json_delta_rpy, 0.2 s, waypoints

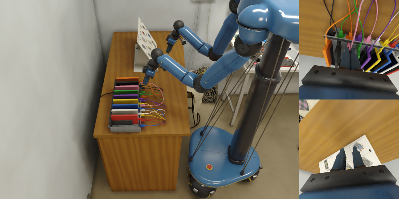R 483 -407 908, 29 -8 -96, 26 96 0, 23. L 587 -8 904, 34 5 -94, -19 98 -1, 6. Base. Camera 322 1218 1915, 14 -72 -68, -98 -18 -1

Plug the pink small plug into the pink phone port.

{"right": {"position": {"x": 0.1, "y": -2.0, "z": 0.6}, "rotation": {"roll": -0.5, "pitch": 0.0, "yaw": 0.0}}, "left": {"position": {"x": 0.3, "y": -0.1, "z": -0.3}, "rotation": {"roll": 0.4, "pitch": -0.4, "yaw": 0.3}, "grip": 0.00}}
